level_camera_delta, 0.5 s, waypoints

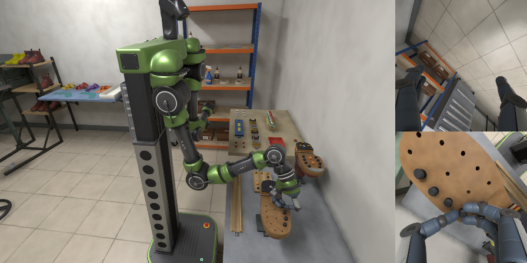R 321 691 601, 0 100 0, -61 0 79, 4, tips 0 -11 129, 12 11 130, -12 8 130. L 21 818 1534, 6 88 48, -79 33 -51, 126, tips 0 75 145, 12 -74 147, -12 -74 147. Base. Camera 1703, -2 48 88, 100 3 0

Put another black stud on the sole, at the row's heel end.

R497500498500500500497t500501500i500499500m500499500 L500500500500500500500 B500500500
